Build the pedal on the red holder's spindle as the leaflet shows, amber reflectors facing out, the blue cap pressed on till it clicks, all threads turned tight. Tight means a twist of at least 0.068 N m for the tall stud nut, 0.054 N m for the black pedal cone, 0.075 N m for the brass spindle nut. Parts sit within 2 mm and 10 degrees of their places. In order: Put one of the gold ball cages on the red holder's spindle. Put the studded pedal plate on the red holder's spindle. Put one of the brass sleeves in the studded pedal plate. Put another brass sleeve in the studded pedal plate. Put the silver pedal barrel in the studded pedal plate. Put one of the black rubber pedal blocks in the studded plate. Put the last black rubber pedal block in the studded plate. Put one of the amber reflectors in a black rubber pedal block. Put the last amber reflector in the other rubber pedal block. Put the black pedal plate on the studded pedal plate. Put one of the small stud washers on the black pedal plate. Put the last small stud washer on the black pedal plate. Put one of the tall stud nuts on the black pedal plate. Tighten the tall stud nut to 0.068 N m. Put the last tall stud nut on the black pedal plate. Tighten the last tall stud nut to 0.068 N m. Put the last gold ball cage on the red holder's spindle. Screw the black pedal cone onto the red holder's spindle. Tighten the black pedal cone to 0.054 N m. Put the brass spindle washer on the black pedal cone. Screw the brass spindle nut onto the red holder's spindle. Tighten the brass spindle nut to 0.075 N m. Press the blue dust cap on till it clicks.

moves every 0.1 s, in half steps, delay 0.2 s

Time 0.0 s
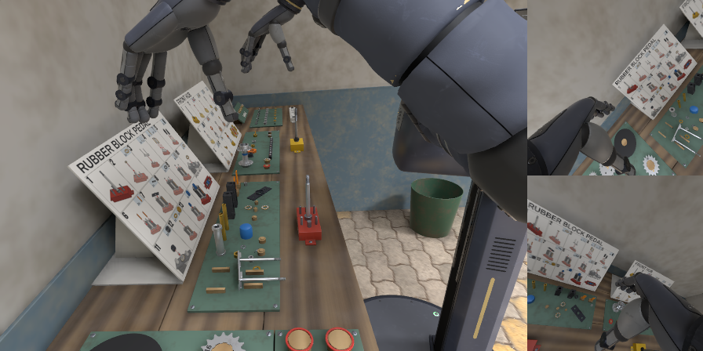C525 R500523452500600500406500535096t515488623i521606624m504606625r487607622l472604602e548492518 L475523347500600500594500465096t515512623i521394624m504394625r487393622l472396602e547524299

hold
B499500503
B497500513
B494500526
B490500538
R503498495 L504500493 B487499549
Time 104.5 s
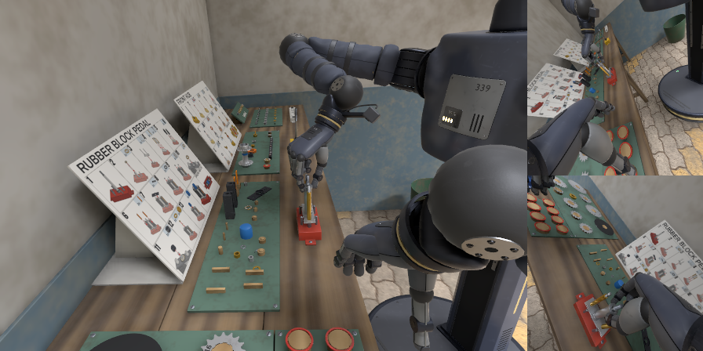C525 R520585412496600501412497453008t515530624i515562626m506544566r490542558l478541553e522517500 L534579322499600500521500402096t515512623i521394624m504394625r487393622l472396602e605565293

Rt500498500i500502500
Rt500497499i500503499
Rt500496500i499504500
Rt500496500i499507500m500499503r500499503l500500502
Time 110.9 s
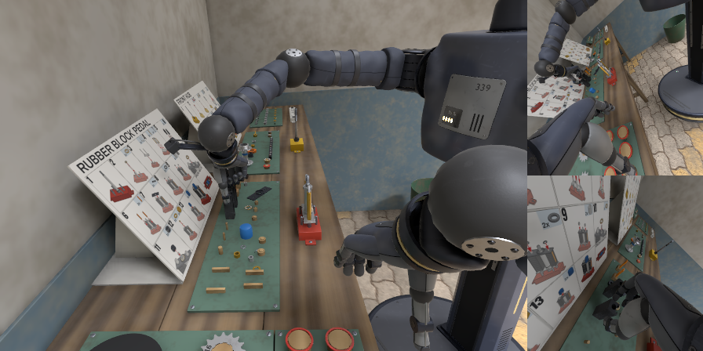C525 R471596427500600500503500600020t515523624i515571625m506544575r490540566l478539559e516526462 L534579322499600500521500402096t515512623i521394624m504394625r487393622l472396602e605565293

hold
Rt500504500i500495500
Rt499504500i500495500
Ri500495500
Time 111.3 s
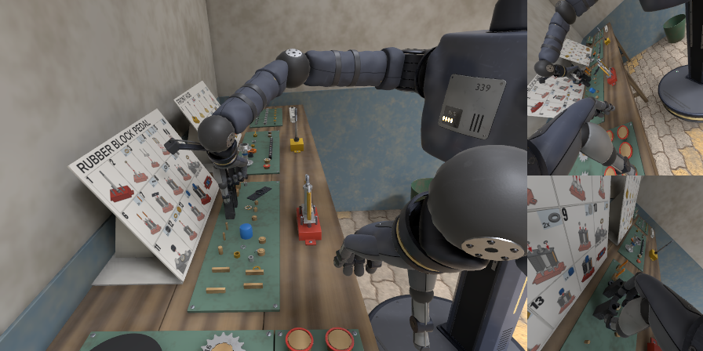C525 R470596427500600500503500600012t515528624i515566625m506544575r490540566l478539559e516526462 L534579322499600500521500402096t515512623i521394624m504394625r487393622l472396602e605565293

Rt500499500i500499500
Rt501503499i501495499m500499499
Rt501508498i501491497m500500497r500500497l501500498
Rt501511497i501490497
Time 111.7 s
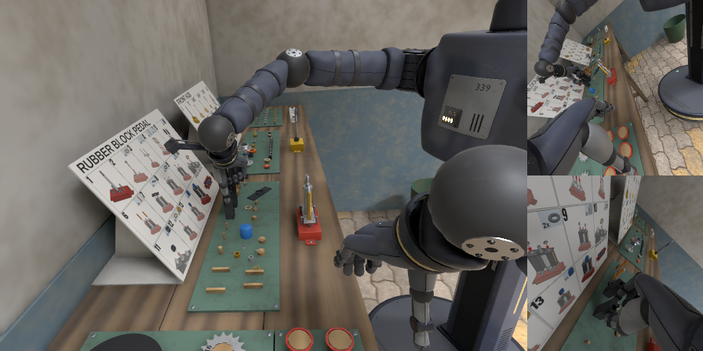C525 R470596427500600500503500600011t515528624i515563626m506544575r490540566l478539559e516526462 L534579322499600500521500402096t515512623i521394624m504394625r487393622l472396602e605565293

Rm500500497r500500497l501501497
Rt501512497i502491497m500500497r500500497l501501497
Rm500500497
Rm500500497r500500497l500500498
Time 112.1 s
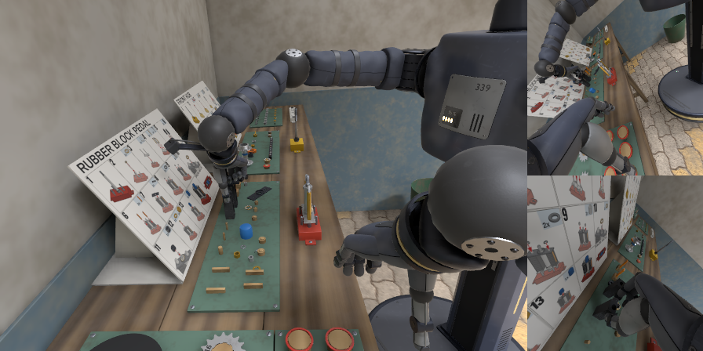C525 R470596427500600500503500600008t515530624i515562625m507544571r490540562l479540556e516526462 L534579322499600500521500402096t515512623i521394624m504394625r487393622l472396602e605565293

Ri501490497m500500497r500501497l500500498
R500498500
R500490500t501510497m500500497r500501497l500501498
R500478500
